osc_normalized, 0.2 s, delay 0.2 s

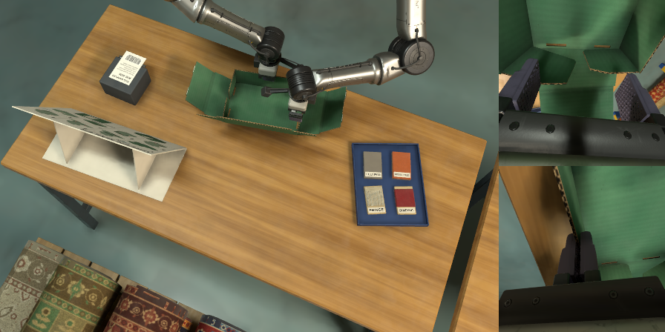R 341 11 71, 0 0 -100, 97 23 0, 3. L 410 145 105, -21 -4 -98, -96 -20 21, 93. Base. Camera 1174 362 1449, -35 -18 -92, -44 90 -1

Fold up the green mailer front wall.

[0.000, 0.000, 0.000, 0.000, 0.000, 0.000, 1.00, 0.001, -0.002, -0.020, 0.016, -0.091, -0.002, -0.51, 0.000, 0.000, 0.000]
